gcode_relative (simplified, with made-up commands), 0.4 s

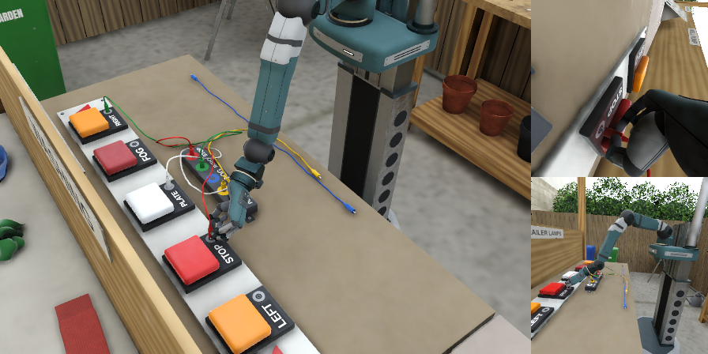R 722 258 56, 78 -28 -56, 31 95 -4, 1, tips 18 33 108, 19 55 110, 7 44 63. Base. Camera 1110 1033 1005, -43 -60 -67, -81 59 0

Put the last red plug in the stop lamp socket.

G91 G1 X-1.4 Y-2.2 Z-10.5 A0.0 B0.0 C0.0 S0.0
